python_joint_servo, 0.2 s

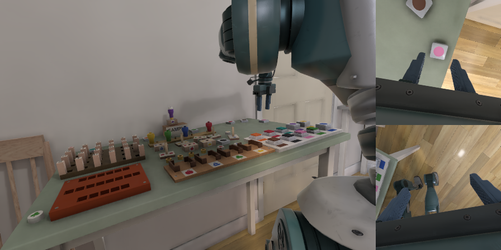R joints 106 63 -85 116 -75 104 -125, 384 -271 236, 0 0 -100, 0 -100 0, 110. L joints 95 16 -112 47 -77 77 -104, 636 183 77, 7 6 -100, 73 -69 1, 48. Torso joints 323. Base. Camera -361 210 211, 91 37 -20, 36 -93 -10
right.servo_j([1.853, 1.101, -1.480, 2.016, -1.301, 1.821, -2.186])
right.gripper.move(0.110)
left.servo_j([1.658, 0.271, -1.953, 0.815, -1.346, 1.344, -1.815])
left.gripper.move(0.048)
torso.move(0.323)
base.move(0.000, 0.000, 0.000)

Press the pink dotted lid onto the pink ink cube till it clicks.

left.servo_j([1.620, 0.264, -1.958, 0.801, -1.358, 1.311, -1.816])
